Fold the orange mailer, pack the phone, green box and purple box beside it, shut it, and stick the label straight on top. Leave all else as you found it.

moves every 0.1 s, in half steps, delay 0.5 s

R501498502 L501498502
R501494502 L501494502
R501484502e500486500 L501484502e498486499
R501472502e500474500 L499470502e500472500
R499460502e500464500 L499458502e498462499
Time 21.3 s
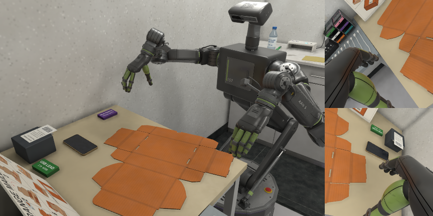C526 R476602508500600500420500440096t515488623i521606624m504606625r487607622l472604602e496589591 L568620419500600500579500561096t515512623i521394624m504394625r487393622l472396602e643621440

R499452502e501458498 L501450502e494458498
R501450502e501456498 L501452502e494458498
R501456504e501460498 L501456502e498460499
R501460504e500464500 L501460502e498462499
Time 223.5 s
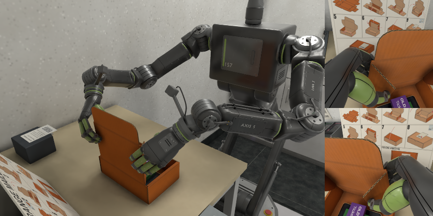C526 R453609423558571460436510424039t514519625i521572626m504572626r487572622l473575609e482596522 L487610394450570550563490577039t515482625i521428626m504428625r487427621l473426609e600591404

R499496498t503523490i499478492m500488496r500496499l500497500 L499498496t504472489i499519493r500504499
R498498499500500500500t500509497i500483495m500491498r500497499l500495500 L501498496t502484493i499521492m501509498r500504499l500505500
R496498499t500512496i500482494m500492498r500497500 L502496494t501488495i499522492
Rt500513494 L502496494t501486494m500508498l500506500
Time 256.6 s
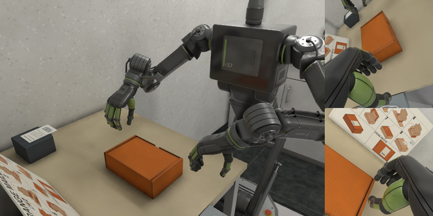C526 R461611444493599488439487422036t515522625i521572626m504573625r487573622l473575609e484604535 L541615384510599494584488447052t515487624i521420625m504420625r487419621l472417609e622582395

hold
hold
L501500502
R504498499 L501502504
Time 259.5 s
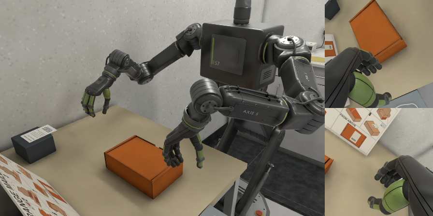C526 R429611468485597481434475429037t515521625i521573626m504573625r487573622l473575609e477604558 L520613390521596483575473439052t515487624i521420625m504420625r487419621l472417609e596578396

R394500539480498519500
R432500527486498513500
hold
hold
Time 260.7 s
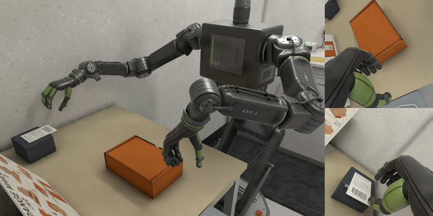C526 R391612481466584457448445434037t515521625i521573626m504573625r487573622l473575609e475600566 L520613391521596483575473439052t515487624i521420625m504420625r487419621l472417609e596578396

R498542499479502517500e551566421
R496542493481500517500
R490532485483500516500
R486520477489502511500
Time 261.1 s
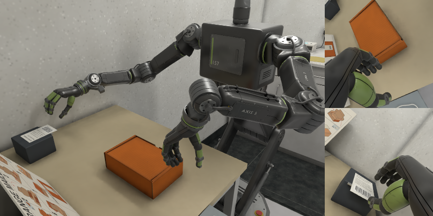C526 R391621480456571445456429444037t515521624i521573626m504573625r487573622l473575609e482609567 L520613391521596483575473439052t515487624i521420625m504420625r487419621l472417609e596578396

R483510472492502508500
R482504474494500507500
R492500485
hold
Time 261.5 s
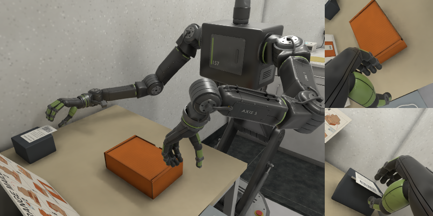C526 R389630478448556435465417457037t515521624i521573626m504573625r487573622l473575609e490618549 L520613390521596483575473439052t515487624i521420625m504420625r487419621l472417609e596578396

hold
hold
hold
hold
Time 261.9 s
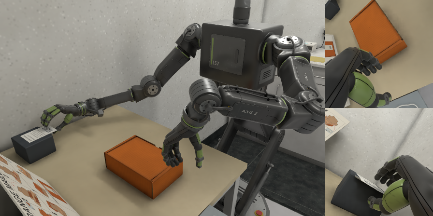C526 R385631473446550432469413461037t515521624i521573626m504573625r487573622l473575609e486614539 L520613390521596483575473439052t515487624i521420625m504420625r487419621l472417609e596578396

R501496502
hold
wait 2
R502496501t500506500i500494500m500496500r500495500l500496500
hold
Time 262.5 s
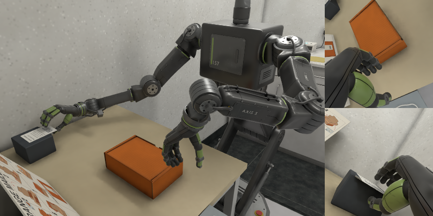C526 R385631473446550433469413461037t515521624i521573626m504573625r487573622l473575609e486614539 L520613390521596483575473439052t515487624i521420625m504420625r487419621l472417609e596578396

Ri500494500m500496500r500495500l500495500
Rt500505500i500494500m500496501r500495500l500495500
Rt500504500i500494500m500496500r500495500l500495500
Rt500504500i500494500m500495500r500495500l500495500
Rt500504500i500494500m500494500r500495500l500495500
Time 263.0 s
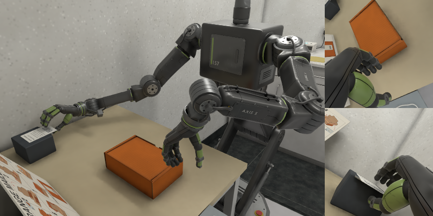C526 R385631473446550433469413461029t515525625i521568626m504570625r487569622l473572609e486614539 L520613390521596483575473439052t515487624i521420625m504420625r487419621l472417609e596578396

Rt500505500i500494500r500495500l500495500
Rt500505500i500493500m500495500r500494500l500495500
Rt500505500i500493500m500494500r500494500l500495500
Rt500505500r500494500l500495500
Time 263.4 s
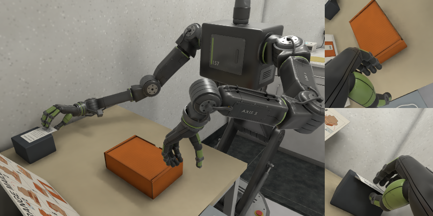C526 R385631473446550433469413461018t515530625i521561626m504565625r487563622l473566609e486614539 L520613390521596483575473439052t515487624i521420625m504420625r487419621l472417609e596578396

Rt499505500i500498499m500494500r500494500l500494500
Rt499500500m500494500l500495500
Rt500505498i500494498m500499499r500494500l500492500
Rt501511496i499492497m500500498
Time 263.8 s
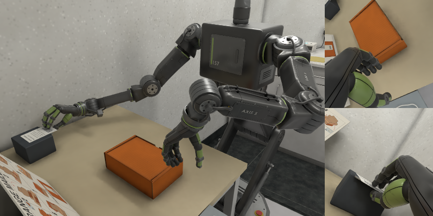C526 R385631473446550433469413461006t516536625i521554626m504558626r487557622l473560609e486614539 L520613390521596483575473439052t515487624i521420625m504420625r487419621l472417609e596578396

Rt502518494i499491497m500500498r500497499
Ri499491497m500498499r501496498
hold
Rt502514495i499490496
